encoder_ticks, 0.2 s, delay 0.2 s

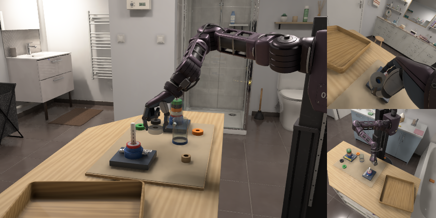R joints 68 113 -88 129 -137 52 -76, 328 -469 970, 27 15 -95, 49 -87 0, 25, tips 13 12 104, 13 63 105, 5 38 53, -8 36 47, -18 35 43. Torso joints 680. Base. Camera 1010 12 1282, -80 -53 -29, -55 83 0
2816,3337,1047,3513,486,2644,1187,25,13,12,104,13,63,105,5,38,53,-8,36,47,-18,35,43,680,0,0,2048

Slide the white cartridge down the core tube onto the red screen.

2857,3305,1106,3465,545,2827,1266,10,14,27,102,14,50,103,5,38,53,-8,35,48,-18,35,43,683,0,0,2048
